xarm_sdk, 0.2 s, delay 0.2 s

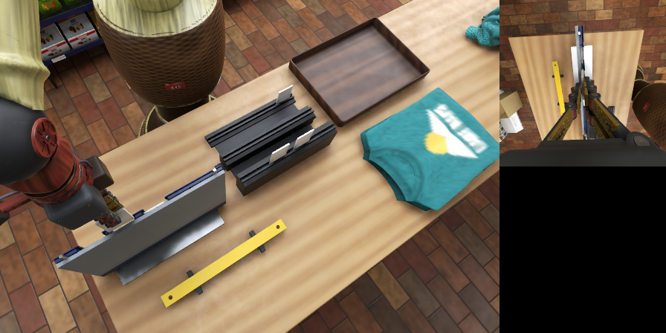R 661 -121 1093, 0 0 -100, -94 -35 0, 3. Camera 830 49 1627, -37 13 -92, 21 98 6
arm.set_servo_cartesian([660.6, -120.7, 1092.6, -179.9, 0.1, -69.5])
arm.set_gripper_position(20)

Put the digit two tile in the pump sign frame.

arm.set_servo_cartesian([659.3, -120.9, 1062.6, -179.8, 0.1, -69.5])
arm.set_gripper_position(0)
